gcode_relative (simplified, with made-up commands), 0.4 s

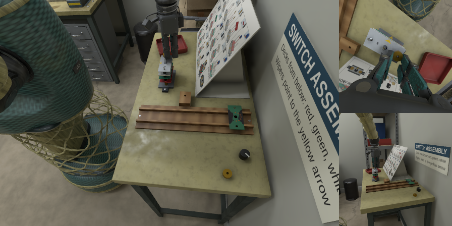R 568 44 106, -1 0 -100, -22 98 1, 22. Camera 643 -550 521, -11 59 -80, 99 7 -8

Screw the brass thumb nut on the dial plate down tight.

G91 G1 X-0.7 Y-9.8 Z-0.1 A-0.1 B-0.1 C-36.5 S14.4
